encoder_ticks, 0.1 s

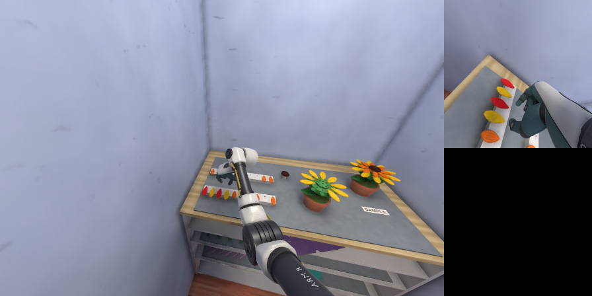R joints 48 -3 67 24 -87 -57, 643 -132 115, 12 -9 -99, 49 87 -2, 18, tips 14 24 124, 15 70 125, 6 43 74, -10 40 66, -21 39 59. Torso joints 393. Base. Head -10 31. Camera 89 -18 678, 84 -15 -53, -17 -99 0
2595,2014,2806,2322,1056,1399,18,14,24,124,15,70,125,6,43,74,-10,40,66,-21,39,59,393,0,0,2048,1936,2400

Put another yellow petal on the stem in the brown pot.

2622,1969,2715,2314,1105,1332,18,15,24,124,15,69,125,6,44,74,-10,40,66,-21,39,58,393,0,0,2048,1937,2400
